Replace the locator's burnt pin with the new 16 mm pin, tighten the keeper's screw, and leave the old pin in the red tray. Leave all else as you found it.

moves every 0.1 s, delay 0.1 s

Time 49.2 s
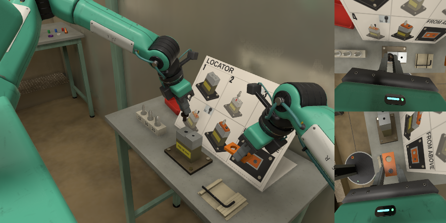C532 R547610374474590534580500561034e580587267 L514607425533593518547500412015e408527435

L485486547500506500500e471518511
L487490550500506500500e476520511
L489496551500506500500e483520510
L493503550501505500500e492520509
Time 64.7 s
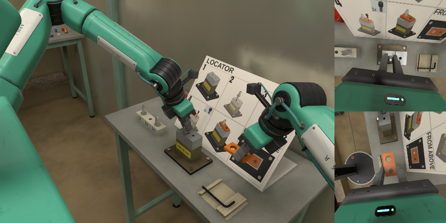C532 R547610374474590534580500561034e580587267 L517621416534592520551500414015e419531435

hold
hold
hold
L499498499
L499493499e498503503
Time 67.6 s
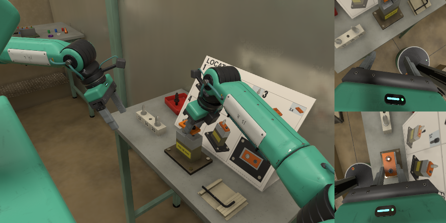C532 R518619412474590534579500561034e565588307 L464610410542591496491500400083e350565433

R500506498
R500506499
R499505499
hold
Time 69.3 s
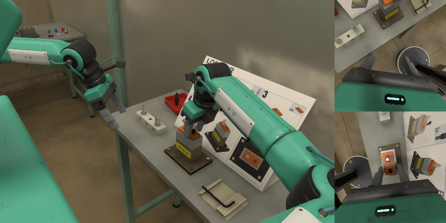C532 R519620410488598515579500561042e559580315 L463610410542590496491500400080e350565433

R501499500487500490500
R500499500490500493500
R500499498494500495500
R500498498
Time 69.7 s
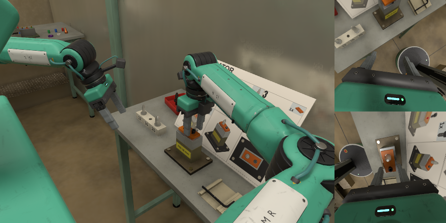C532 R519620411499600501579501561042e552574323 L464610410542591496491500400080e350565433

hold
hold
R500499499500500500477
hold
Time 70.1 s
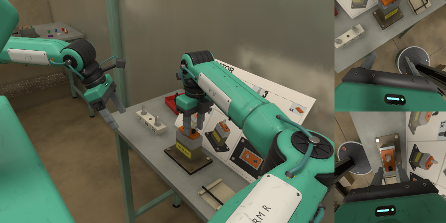C532 R519620411500600500579500561041e552574323 L464610410542591496491500400080e350565433

hold
hold
R500499498501490500500
R500499498501474500500
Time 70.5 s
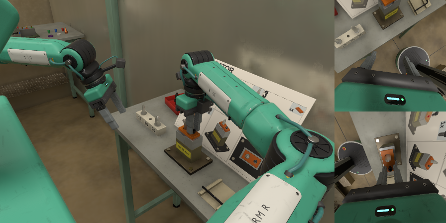C532 R519620411500600500576500565019e552574323 L464610410542591496491500400080e350565433

R500500498500462500500
R500499499500457500500
R499499499500456501500
R499499498500457501500
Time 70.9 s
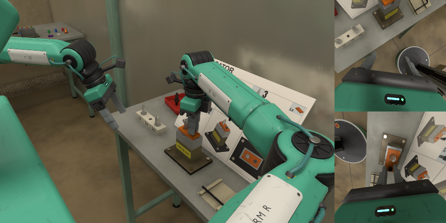C532 R519620411500600500534499594019e552574323 L464610410542591496491500400080e350565433

R500499498500466500500
R500499499500483500500
R500499499
hold
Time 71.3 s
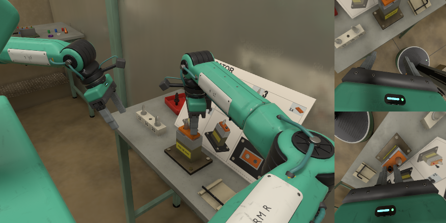C532 R519620411500600500496500600019e552574323 L464610410542591496491500400080e350565433

R500499498500501500481
hold
hold
hold
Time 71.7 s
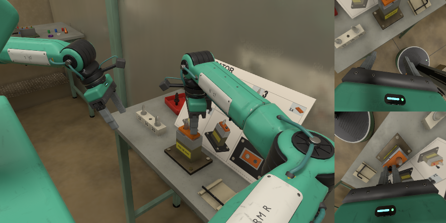C532 R519620410500600500496500600012e552574323 L464610410542591496491500400080e350565433

hold
hold
R500499500500522499500
R500499500500545499500
R500499500501555499500
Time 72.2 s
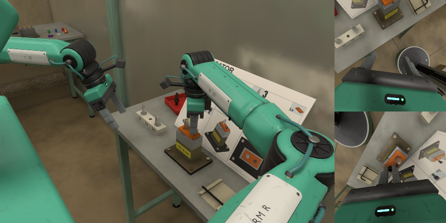C532 R519620410500600499526501596012e552574323 L464610410542591496491500400080e350565433

R500499499501557500500
R500499499501556500500
R499499499501556499500
R499499499500556499500
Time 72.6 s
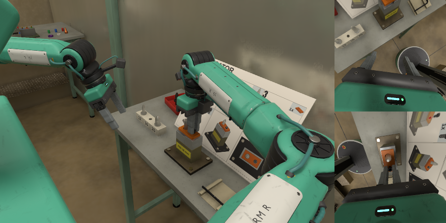C532 R519620411500600500589500546012e552574323 L464610410542591496491500400080e350565433

R499499499500555499500e498503501
R499499498500555500500
R498499498500555500500
R498499498500555499500
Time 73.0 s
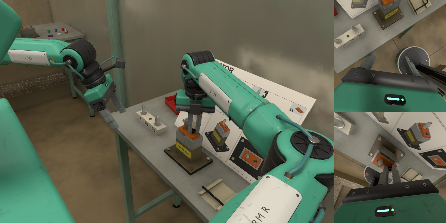C532 R519620411500600500590500457012e552574323 L464610410542590496491500400080e350566433

R498499498500555499500
R498499499500555500500
R498499499501555500500e499504502
R497499499501556500500
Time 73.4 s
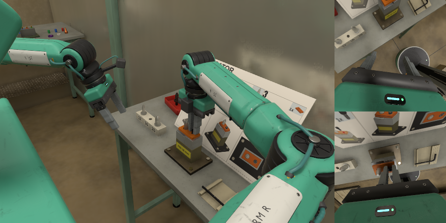C532 R519620410500600500541500409012e552574323 L464610410542591496491500400080e350565433

R497499499500555500500
R497499499500555500500
R497499500501555500500
R497499500501555500500
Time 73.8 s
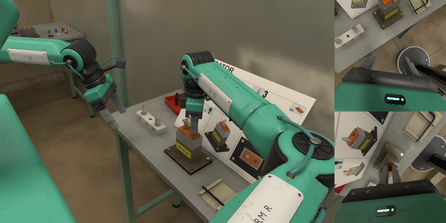C532 R519620410501600500462500407012e552574323 L464610410542591496491500400080e350564433

R497499500501552500515
R497499500501533500507
R499499499501509500500
R501499498500479501500
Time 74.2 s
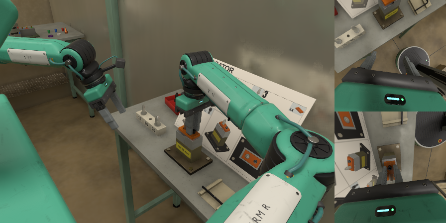C532 R518620411501600500424501436019e552574323 L463610410542590496492500400080e350564433

R501499498500456501500
R500499499500446501500
R500499499500444500500
R500498499500444500500
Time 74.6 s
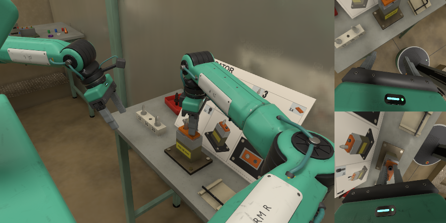C532 R519620411500600500495500400019e552574323 L464610410542591496491500400080e350564433

R499498498500444500500
R500499498500445500500
R500499498500445501500
R500499499500444501500
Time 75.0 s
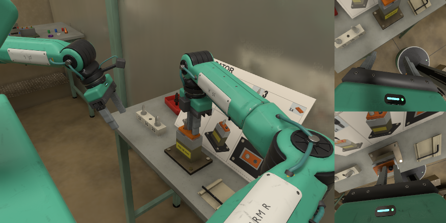C532 R519620411500600500569500427019e552574323 L464610410542591496491500400080e350564433

R500499499500444501500
R500499498501444500500
R499499498501445500500
R500499498500444500500
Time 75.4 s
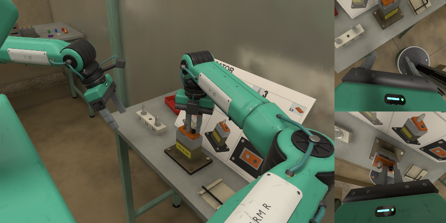C532 R519620411500600500600500501019e552574323 L464610410542591496491500400080e350564433

R500499499500445501500
R500499499500445501500e498504502
R500499498500445500500
R500499498500444500500
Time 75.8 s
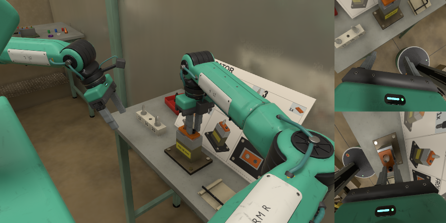C532 R519620411500600500568500573019e552574323 L464610410542590496491500400080e350566433

R500498499500445500500
R500499499500445501500
R499499499500445501500
R500499498500443500500
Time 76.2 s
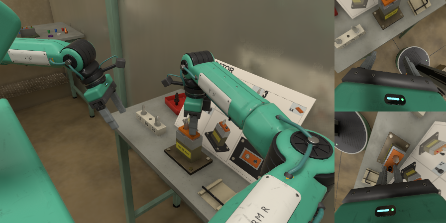C532 R519620411500600500503500600019e552574323 L464610410542590496491500400080e350566433

R500499498500444500500
R500499498500444500500
R499499499500445501500
R500499499500444501500
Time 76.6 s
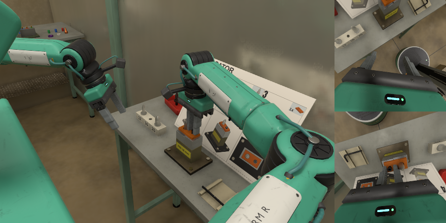C532 R519620411500600500429500571019e552574323 L464610410542591496491500400080e350566433

R500499499500444500500
R500499498500444500500
R499499498500449500500
R500499498500467500500
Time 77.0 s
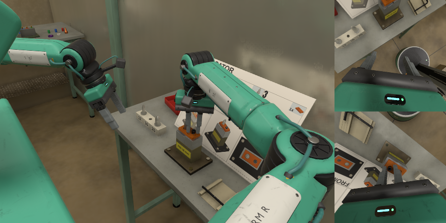C532 R519620411500600500400500492019e552574323 L464610410542591496491500400080e350566433

R500499499500488500500
hold
R500499498500500500481
R500499498
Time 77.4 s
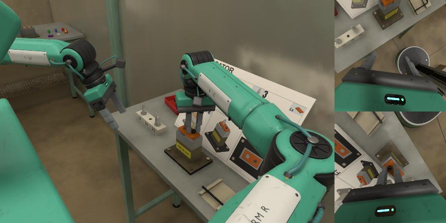C532 R519620411500600500401500487018e552574323 L464610410542591496491500400080e350566433

hold
hold
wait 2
R499499498500523500500
R499499498501545500500
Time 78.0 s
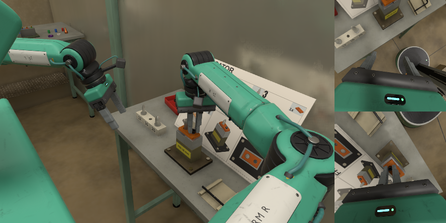C532 R519620411500600500400500499012e552574323 L464610410542591496491500400080e350566433

R498499498501556500500
R498499498500557500500
R498499498500556500500
R498499499500556500500
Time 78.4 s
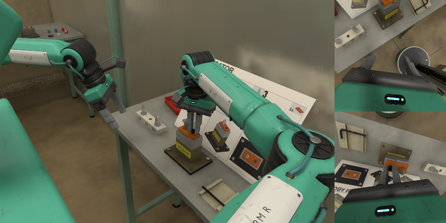C532 R519620411500600500424500565012e552574323 L464610410542591496491500400080e350566433

R498499499500556500500
R497499499500556500500
R497499499500556500500
R497499499501556500500
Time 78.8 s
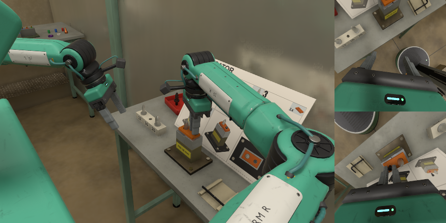C532 R519620410501600500494500600012e552573323 L464610410542591496491500400080e350566433

R497499500501557500500
R497499500501557500500
R497499500501557500500
R498499500501556500500
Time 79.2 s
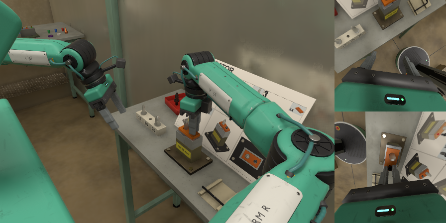C532 R519620410501600499569500572012e552573323 L464610410542591496491500400080e350566433

R498499501501556500500
R498499501501557500500
R498499501501557499500
R498499501501556499500e499502500
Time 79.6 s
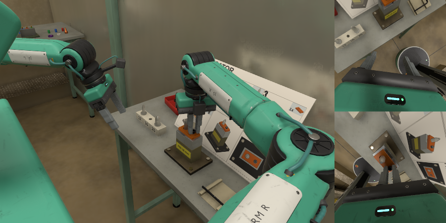C532 R519620410500600499600500499012e552572323 L464610410542591496491500400080e350566433

R498499501501556499500
R499499501501555500500
R499499501502556500500
R499499500501556499500
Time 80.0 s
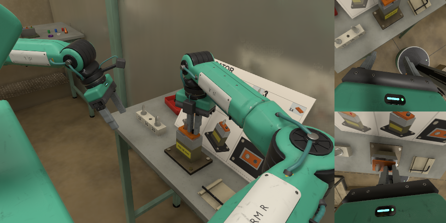C532 R519620410500600499568499427012e552572323 L464610410542591496491500400080e350566433

R499499500501557499500
R499499500501556500500
R499499500501557500500
R499499500501557500500e499503502
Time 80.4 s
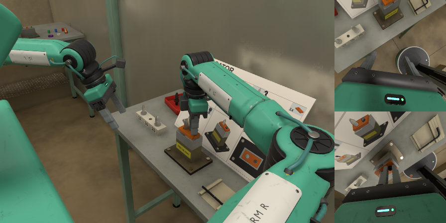C532 R519620410500600500482500402012e552571323 L464610410542591496491500400080e350566433

R499499500500556499500
R499499499500553500515
R499499499501534500507
hold
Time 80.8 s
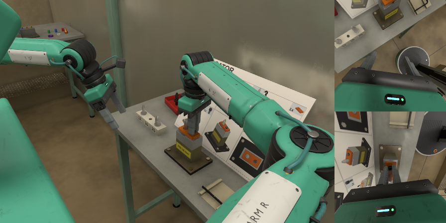C532 R519620411500600500424500435022e552572323 L464610410542591496491500400080e350566433

hold
R501499498500496500500
R500499499500477500500
R500499499500457500500
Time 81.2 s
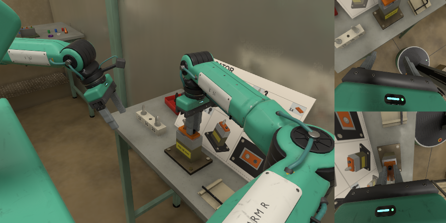C532 R519620411500600500432500427019e552572323 L464610410542591496491500400080e350566433

R500499499500447501500
R500499498500445501500
R500499498500444500500
R499499498500444500500
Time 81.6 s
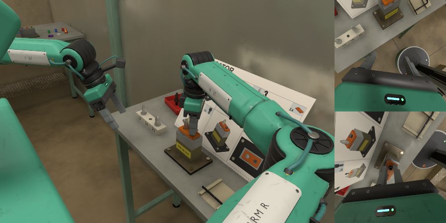C532 R519620411500600500495500400019e552572323 L464610410542591496491500400080e350566433

R499499499500445500500
R500499499500444501500
R500499498500444501500
R500499498501444501500
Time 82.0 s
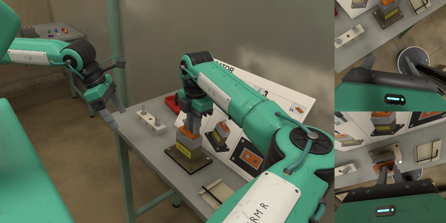C532 R519620411500600499576500435019e552573323 L464610410542590496491500400080e350566433

R500499499501444500500
R500499499500444500500
R500499498500444500500
R500499498500445501500
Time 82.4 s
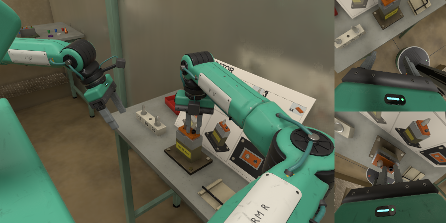C532 R519620411500600500599500511019e552573323 L464610410542591496491500400080e350566433

R500499498500444501500
R499499499500445500500
R499499499500444500500
R500499499500444501500
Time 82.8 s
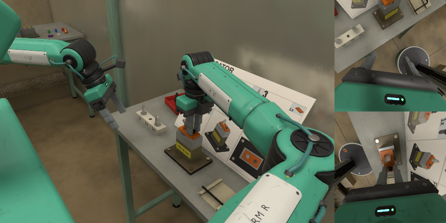C532 R519620411500600500568500573019e552573323 L464610410542591496491500400080e350566433

R500499498500444501500
R500499498500445501500
R500498498500445500500
R500498499500444500500
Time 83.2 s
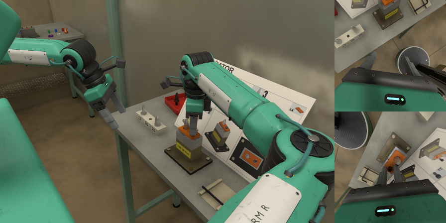C532 R519620411500600500493500600019e552573323 L464610410542591496491500400080e350566433

R500499499500444500500
R500499499500445501500
R500499498500444501500
R500499498500444500500
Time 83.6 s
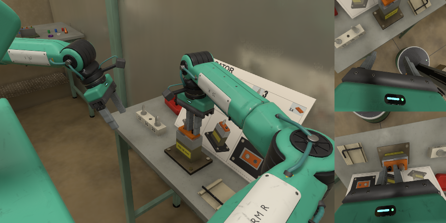C532 R519620411500600500416500555019e552574323 L464610410542591496491500400080e350566433

R499499498500444500500
R499499499500449500500
R500499499500467500500
hold
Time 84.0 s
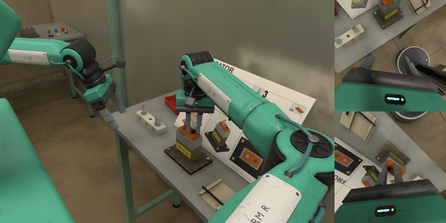C532 R519620411500600500400500492019e552574323 L464610410542591496491500400080e350566433

R500499498500498500500
R500499498500500500481
hold
hold
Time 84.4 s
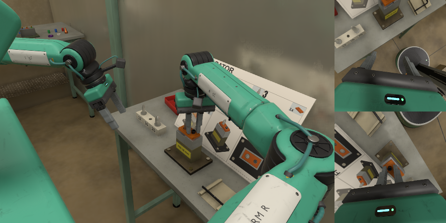C532 R519620411500600500401500487012e552574323 L464610410542591496491500400080e350566433

hold
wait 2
R499499499500523500500
R499499499501546500500
R498499499501556500500
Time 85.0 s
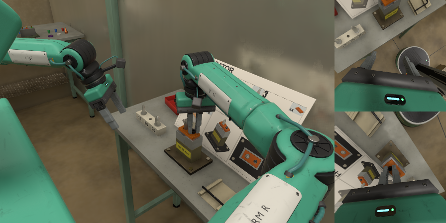C532 R519620411500600500402500519012e552573323 L464610410542591496491500400080e350566433

R498499499500556500500
R498499499500556500500
R498499499501555500500e499505502
R498499499501555500500
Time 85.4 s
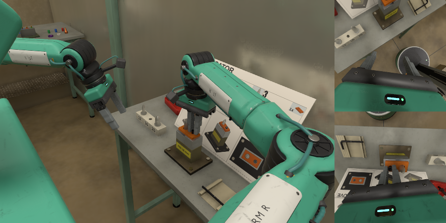C532 R519620410500600500438501579012e552574323 L464610410542591496491500400080e350565433

R498499499501556500500
R497499499501557500500
R497499499501556500500
R497499500501556500500
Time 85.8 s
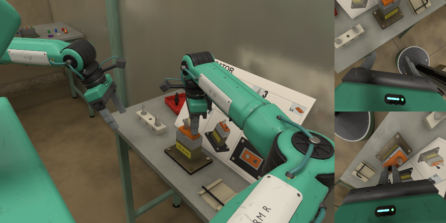C532 R519620410501600500515500599012e552574323 L464610410542591496491500400080e350565433

R497499500501556500500
R497499500501557500500
R498499500501557500500
R498499500501557500500
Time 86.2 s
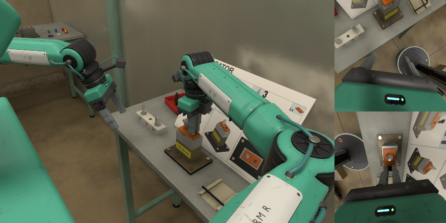C532 R519620410500600499588500548012e552574323 L464610410542591496491500400080e350565433

R498499501501556500500
R498499501501556500500
R498499501501556499500
R498499501501557499500
